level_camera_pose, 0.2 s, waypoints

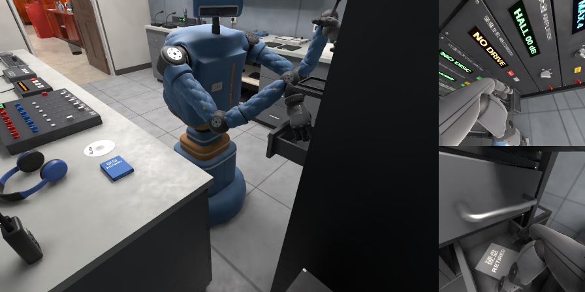R 324 455 694, 44 90 -7, -24 4 -97, 58, tips 17 -5 124, 28 97 125, 6 44 75, -13 40 66. L 388 136 921, -76 -7 -65, -56 -43 70, 96, tips 17 13 122, 29 -106 124, 6 -107 125, -18 -107 121. Camera 544, 0 57 82, 100 1 0
R581614423544590493476504403058t500500500i500500500m500500500r500500500 L597534480424493435444457570096t500500500i500500500m500500500r500500500

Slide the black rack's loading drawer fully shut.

R579608425546589496488502401059i499499500 L597534480424493435444457571096
